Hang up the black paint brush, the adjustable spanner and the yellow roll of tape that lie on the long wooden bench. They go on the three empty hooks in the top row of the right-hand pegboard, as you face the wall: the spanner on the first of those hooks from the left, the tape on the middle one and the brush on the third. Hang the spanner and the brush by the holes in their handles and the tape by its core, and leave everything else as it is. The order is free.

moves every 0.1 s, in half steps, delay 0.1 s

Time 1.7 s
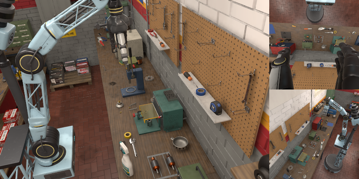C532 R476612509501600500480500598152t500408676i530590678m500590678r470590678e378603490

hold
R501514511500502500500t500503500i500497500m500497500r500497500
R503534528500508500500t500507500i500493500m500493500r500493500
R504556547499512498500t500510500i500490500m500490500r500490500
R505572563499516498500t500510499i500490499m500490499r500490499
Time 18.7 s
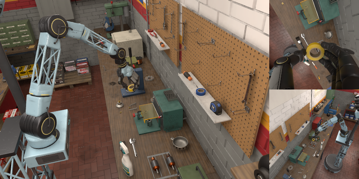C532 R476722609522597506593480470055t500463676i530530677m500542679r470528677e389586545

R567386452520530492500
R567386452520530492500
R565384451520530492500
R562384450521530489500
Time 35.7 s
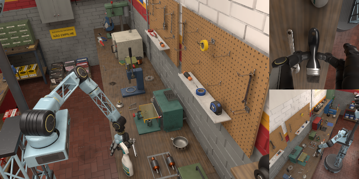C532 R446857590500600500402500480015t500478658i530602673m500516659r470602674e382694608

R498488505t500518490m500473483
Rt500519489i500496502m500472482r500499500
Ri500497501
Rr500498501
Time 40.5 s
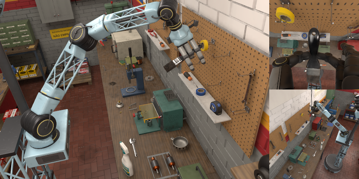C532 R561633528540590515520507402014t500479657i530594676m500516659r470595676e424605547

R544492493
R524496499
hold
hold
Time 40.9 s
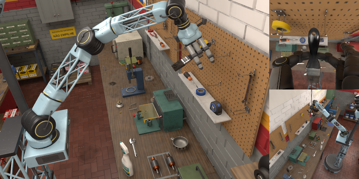C532 R569631527542589514519506402014t500479657i530594676m500516659r470595676e433609542

hold
R499498498
hold
R501500497
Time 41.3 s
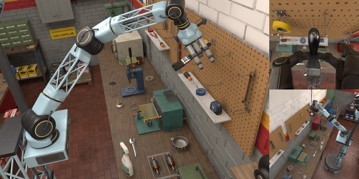C532 R569631527543589515519507402014t500479657i530594676m500516659r470595676e433609542

R502504486500498500500
R501508470
R505516457500496500500
R506520454
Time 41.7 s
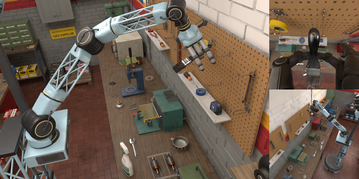C532 R569633523543589515520507402014t500479657i530594676m500516659r470595676e433609541

R507518465e512506492
R505514479
R504510491500498500500t500519487m500473484
R502504495
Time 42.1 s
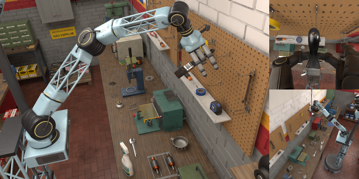C532 R570636517543589516521507403014t500479657i530594676m500516659r470595676e435609539

R500500496500500500500
hold
hold
hold
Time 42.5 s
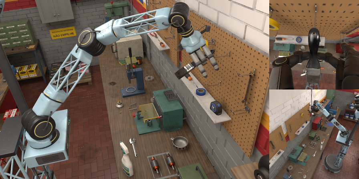C532 R571637516543589516522507403014t500479657i530594676m500516659r470595676e436609539

hold
R500502500500500504500
R499506503499500507500
R501508502498500510500
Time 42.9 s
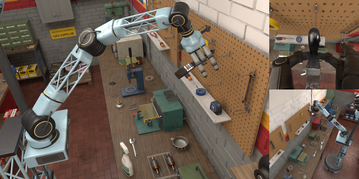C532 R571637517541590516522507403014t500479657i530594676m500516659r470595676e436609538

R503510501498500510500
R504508500498500510500
R504512500
R507516501
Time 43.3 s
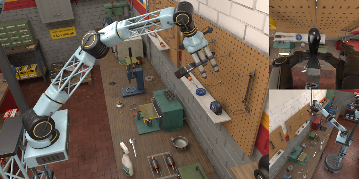C532 R571639517535592514521507402014t500479657i530594676m500516659r470595676e440612536

R508518503
R507514501
R504512500501498497500
R502506499
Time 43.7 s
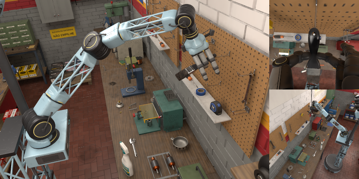C532 R573642517535593514521507403014t500479657i530594676m500516659r470595676e442614536

hold
hold
hold
R502500499
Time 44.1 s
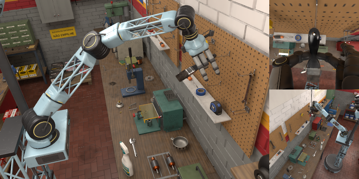C532 R573643518536592515522507403014t500479657i530594676m500516659r470595676e441613536

hold
hold
R503508501503500489500
R508516503506500477500e459486543
R509518504507500470500
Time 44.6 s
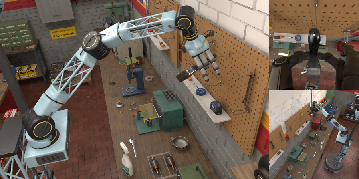C532 R574643517538591516522508403014t500479657i530594676m500516659r470595676e440613537

R510518506506500468500
R513518504507500465500
R515518503507500465500
R515516503507500465500e456482525
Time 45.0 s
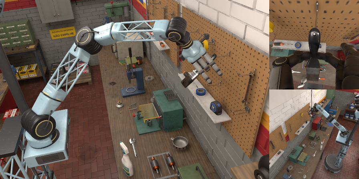C532 R576647518557580521525508403014t500479657i530594676m500516659r470595676e430609545

R516516505507502465500e464486518
R521516505507502465500e469486514
R521512505505502466500e476486506
R521510505506500468500e483488502
